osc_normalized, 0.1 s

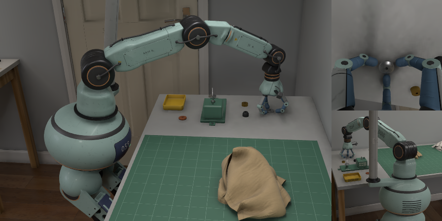R 553 352 780, 0 1 -100, -100 6 0, 43, tips 0 -30 132, 26 15 132, -26 15 132. Base. Camera 670 -1220 1549, -31 84 -44, 95 32 -5

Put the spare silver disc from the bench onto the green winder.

[-0.003, 0.001, 0.001, 0.000, 0.000, 0.000, 0.40, 0.000, 0.008, 0.000, -0.014, -0.004, 0.000, 0.013, -0.007, 0.000, 0.000, 0.000, 0.000]
